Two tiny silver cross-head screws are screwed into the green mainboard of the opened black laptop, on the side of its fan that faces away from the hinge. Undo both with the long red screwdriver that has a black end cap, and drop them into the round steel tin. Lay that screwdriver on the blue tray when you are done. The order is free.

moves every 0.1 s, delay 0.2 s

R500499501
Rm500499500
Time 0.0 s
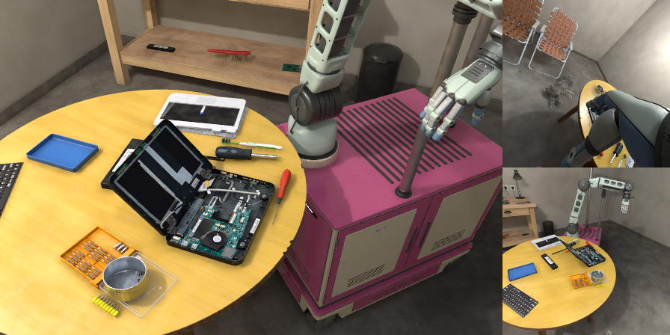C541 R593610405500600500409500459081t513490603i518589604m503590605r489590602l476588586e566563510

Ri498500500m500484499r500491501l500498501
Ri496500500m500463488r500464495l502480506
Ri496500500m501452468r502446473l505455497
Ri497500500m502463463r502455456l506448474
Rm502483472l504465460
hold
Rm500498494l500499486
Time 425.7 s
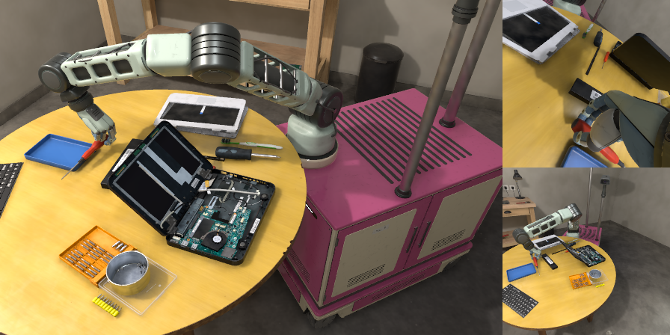C541 R397680492479596517588526461016t513524604i520551605m505553605r492534549l482534544e482607472

R501497501r499501499l500501499
hold
hold
R500498500499503501500
R499498499497506502500
R497497499495509503500
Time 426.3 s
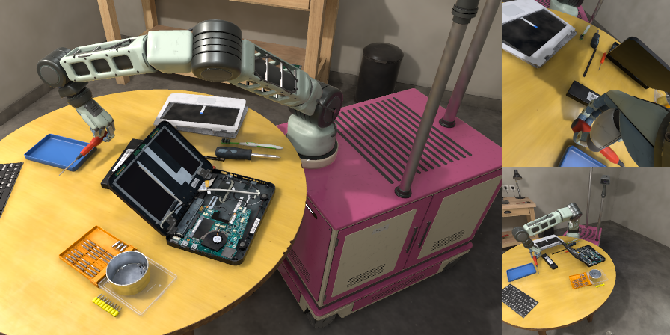C541 R397677492479596517588526459016t513524604i520551605m505553605r491535547l482535543e483606472

R496497499494511504500
R496497498494514504500
R495498497494516504500
R493499497496517503500
R493499496498518502500
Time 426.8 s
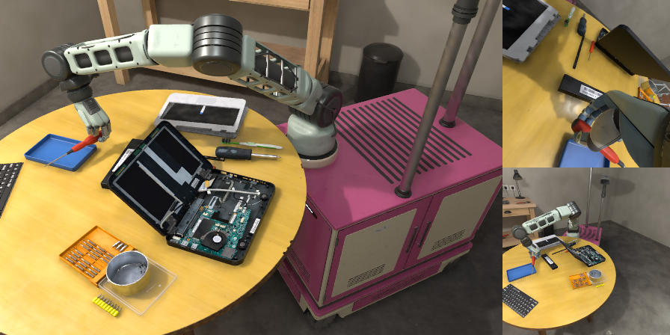C541 R395677491477596513575526440016t513524604i520551605m505553605r491535547l482535543e483604474

R492500495499519501500
R492500495500518500500
R491501496500518500500
R491500496500518501500
R492500496500519501500
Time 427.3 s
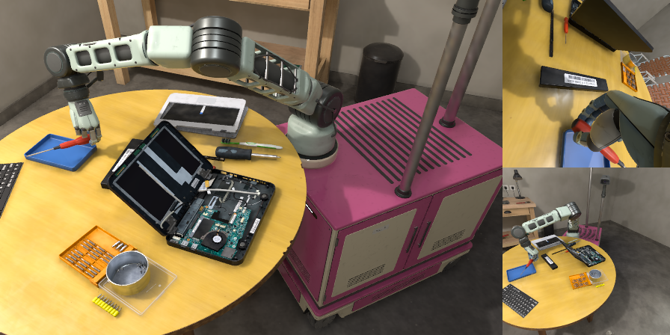C541 R390677488480596518550526418016t513524604i520551605m505553605r491535547l482535543e483604474

R492500495500519500500
R491501496500519500500
R491500496500518500500
R492500496500518501500
R492500496500518501500
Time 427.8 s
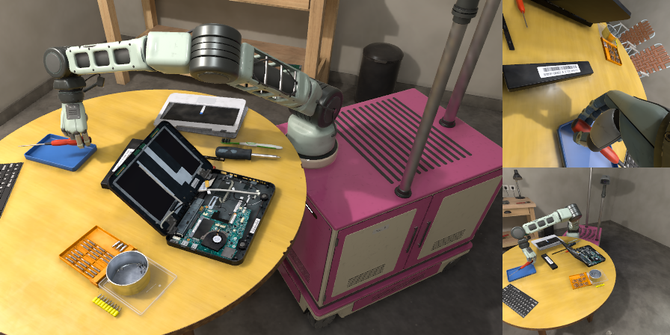C541 R385678486487596524518526405016t513524604i520551605m505553605r491535547l482535543e482607471

R492500496500518500500
R491501495500518500500
R493504496500516501500
R494506498500514501500
R496510499499509500500
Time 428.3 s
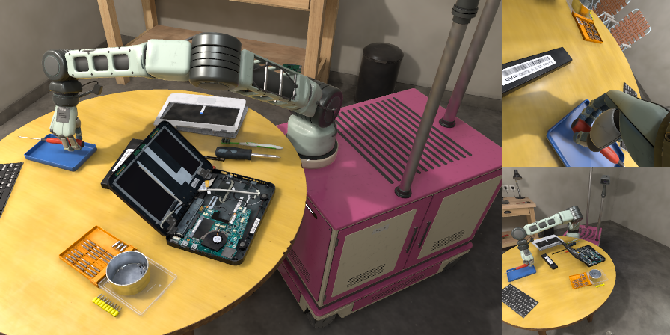C541 R380679484496596527486526405016t513524604i520551605m505553605r491535547l482535543e482610468

R499513499500504500500
R500512500
R501509500
R501504501
hold
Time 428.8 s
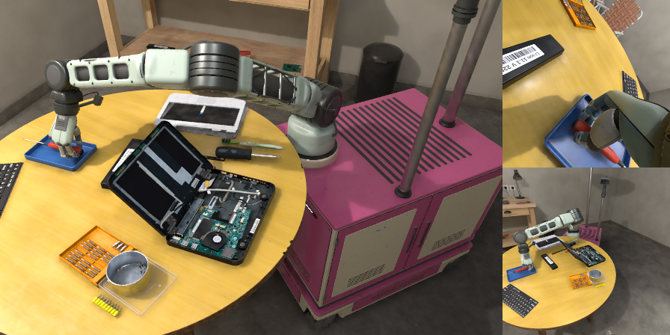C541 R379686483498596528475526407016t513524604i520551605m505553605r491535547l482535543e481614465

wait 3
R501499500
R501500500
R501501500
R501501500
R501498500
hold
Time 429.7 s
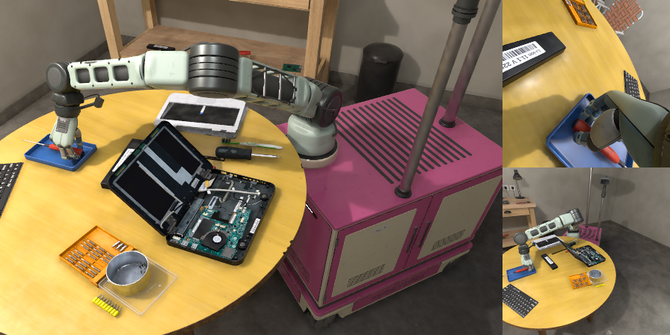C541 R379687483498596528475526407016t513524604i520551605m505553605r491535547l482535543e481614465

hold
hold
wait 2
Rt501515495i499493497m500493497r500501500
Rt500501500i500499500m500499500r500501500
Rt500499500i500501500m500501500r500499500
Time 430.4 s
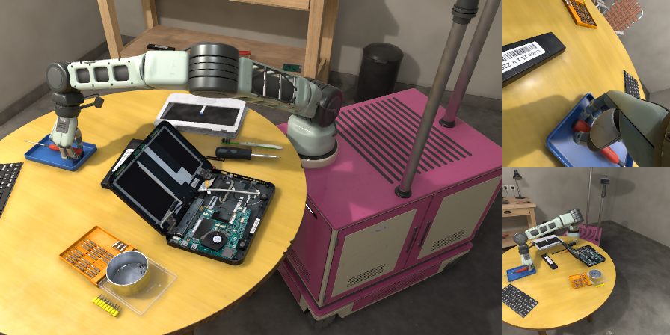C541 R379687483498596528475526407016t513524604i520551605m505553605r491535547l482535543e481614465

Rt500498500i500503500m500503500r500499500
Rt500497500i500504500m500504500
Rt500494500i500509500m500507500r500500501l500500501
Rt500489500i500514500m500512500r500498502
Rt500491500i500511500r500499505l500498504
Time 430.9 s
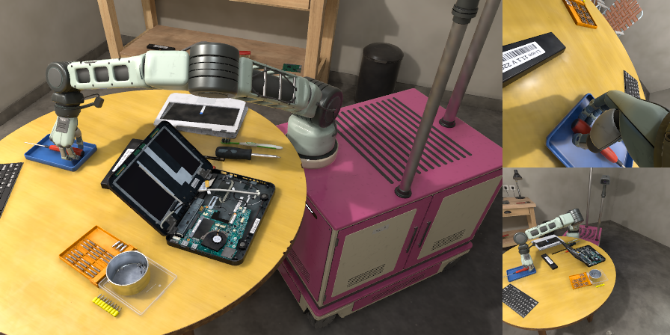C541 R379687483498596528475526407022t513521605i520554605m505556605r491535547l482535543e481614465

Ri500510500l500499503
Rt500498500i500509500r500500503l501498505
Rr500500502
Ri500508501r500500502
hold
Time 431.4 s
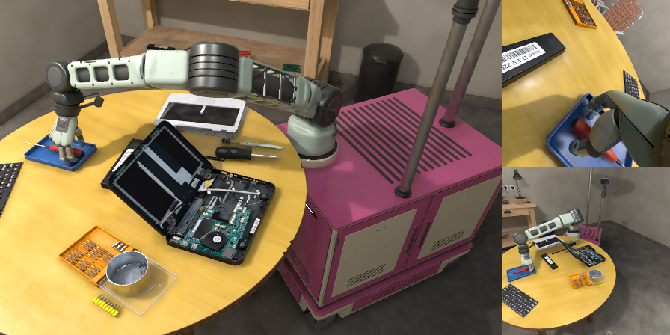C541 R379686483498596527475526407043t512511605i520564605m505568605r492533552l482533547e481614465

R500500500i500507501r500500502l500500501
Ri500507500
R501500500i500507500
R501497500r500501501
R501490500
R501481500500500500500i500501500
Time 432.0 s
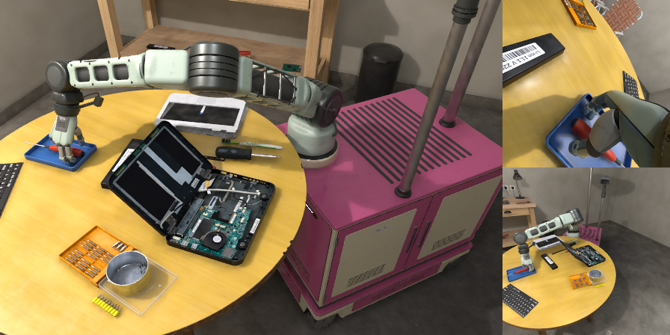C541 R379686483498596527475526407045t512511605i519568605m505568605r492533555l482533550e481614466

R501471500i500496500
R500462500i500494500
R501456500
R501454501
R501460501
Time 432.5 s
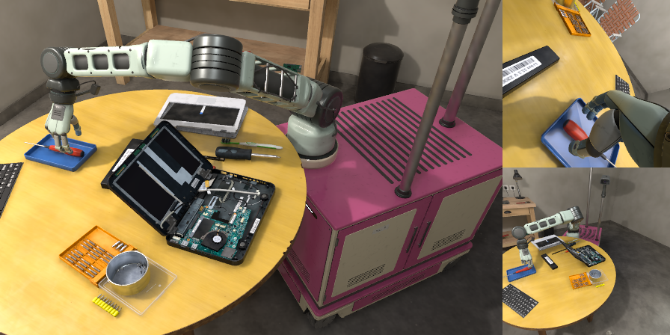C541 R379675483499596527475526407046t512511605i520570605m505568605r492534556l482533550e483610467

R500467501
R500476500
R501486500
R502493500
R501497500
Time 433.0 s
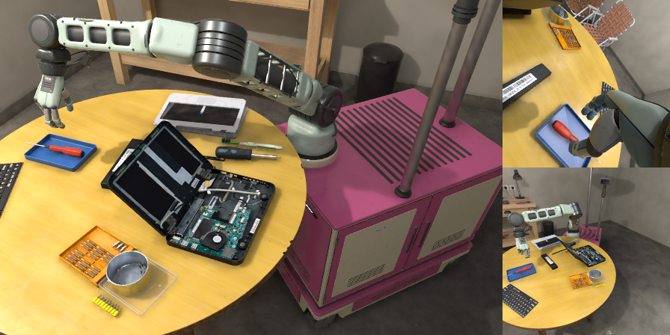C541 R379656483498596527475526407045t512511605i520568605m505568605r492534556l482533550e485605472

hold
hold
hold
hold
hold
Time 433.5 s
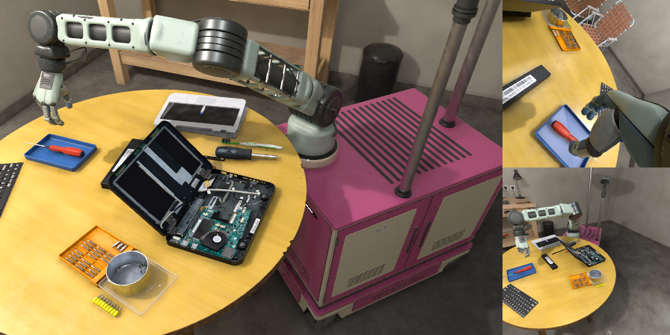C541 R379654484499596527475526407045t512511605i520568605m505568605r492534556l482533550e485604472

hold
hold
hold
hold
hold
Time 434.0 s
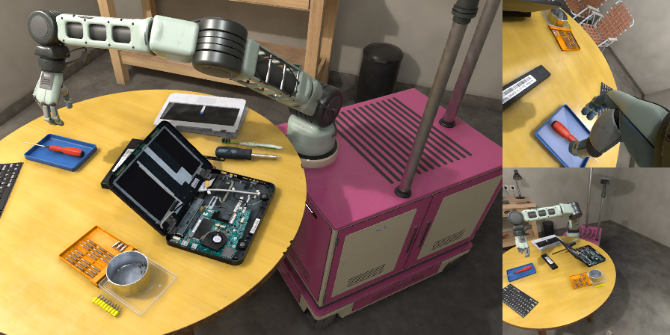C541 R379654483498596527475526407045t512511605i520568605m505568605r492534556l482533550e485604472

done
